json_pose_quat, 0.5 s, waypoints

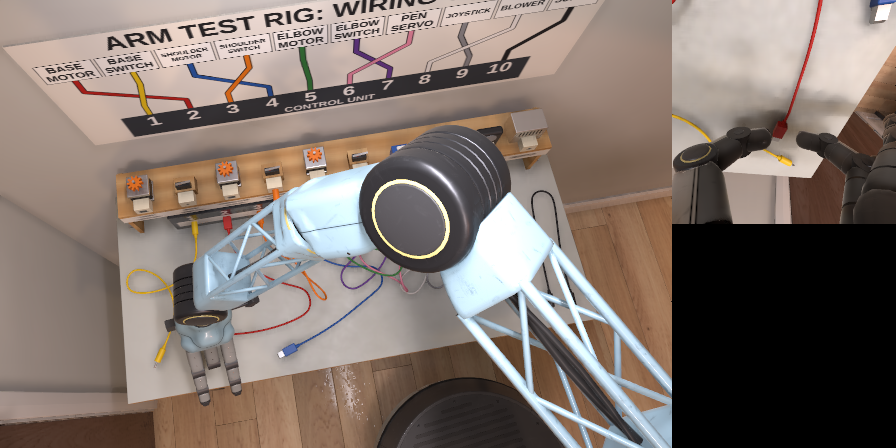R 546 552 40, -5 21 -98, -100 -5 4, 29, tips 0 -28 158, 30 124 157, 0 25 160, -30 125 157. Base. Camera 362 338 1157, 28 -8 -96, -27 -96 0
{"arm": {"position": [0.546, 0.552, 0.040], "rotation": [0.056, -0.718, 0.687, 0.091], "gripper": 0.029, "thumb": [0.000, -0.028, 0.158], "index": [0.030, 0.124, 0.157], "middle": [0.000, 0.025, 0.160], "ring": [-0.030, 0.125, 0.157]}, "base": [0.000, 0.000, 0.000]}

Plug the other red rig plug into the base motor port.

{"arm": {"position": [0.545, 0.562, 0.007], "rotation": [0.057, -0.708, 0.698, 0.090], "gripper": 0.018, "thumb": [0.000, -0.022, 0.156], "index": [0.030, 0.121, 0.160], "middle": [0.000, 0.017, 0.157], "ring": [-0.030, 0.122, 0.159]}}
